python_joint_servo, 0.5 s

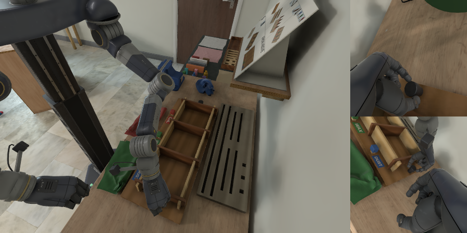R joints 88 78 -100 118 89 -49 -22, 393 -234 162, 4 4 -100, 67 74 5, 22, tips 15 21 124, 15 73 126, 6 43 74, -10 41 66, -22 39 59. L joints 3 57 -74 63 36 -55 30, 573 -89 56, 0 1 -100, -85 53 1, 19, tips 15 -24 125, 15 -70 126, 6 -45 70, -10 -40 63, -22 -40 57. Torso joints 694. Base. Camera 738 -192 720, -41 54 -74, 79 62 1
right.servo_j([1.537, 1.365, -1.750, 2.051, 1.550, -0.847, -0.389])
right.gripper.move(0.022)
right.move_thumb(0.015, 0.021, 0.124)
right.move_index(0.015, 0.073, 0.126)
right.move_middle(0.006, 0.043, 0.074)
right.move_ring(-0.010, 0.041, 0.066)
right.move_little(-0.022, 0.039, 0.059)
left.servo_j([0.049, 0.998, -1.297, 1.094, 0.630, -0.953, 0.531])
left.gripper.move(0.019)
left.move_thumb(0.015, -0.024, 0.125)
left.move_index(0.015, -0.070, 0.126)
left.move_middle(0.006, -0.045, 0.070)
left.move_ring(-0.010, -0.040, 0.063)
left.move_little(-0.022, -0.040, 0.057)
torso.move(0.694)
base.move(0.000, 0.000, 0.000)

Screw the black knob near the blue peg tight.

right.servo_j([1.538, 1.364, -1.750, 2.051, 1.551, -0.847, -0.390])
right.gripper.move(0.023)
right.move_index(0.015, 0.074, 0.126)
right.move_little(-0.021, 0.039, 0.059)
left.servo_j([-0.045, 0.977, -1.252, 1.087, 0.394, -1.128, 0.946])
left.gripper.move(0.018)
left.move_thumb(0.016, -0.024, 0.125)
left.move_middle(0.006, -0.045, 0.074)
left.move_ring(-0.010, -0.040, 0.065)
left.move_little(-0.021, -0.040, 0.059)
